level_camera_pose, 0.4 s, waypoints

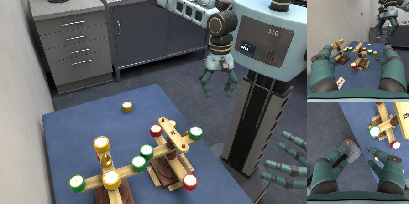R 211 504 653, 5 98 -19, -100 6 2, 52, tips 18 -34 131, 19 34 131, -19 33 131, -19 -34 131. L 292 475 363, -78 7 63, 63 14 77, 112, tips 19 66 131, 19 -66 131, -19 -66 131, -19 66 131. Base. Camera 808, -1 65 76, 100 1 0
R553626413505598481400506502052t500500500i500500500m500500500r500500500 L573619341422507563563514577112t500500500i500500500m500500500r500500500 B500500500

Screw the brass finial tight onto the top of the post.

R551627412506598481400506502052m500501500 L572619340422507563563513577112 B498500500
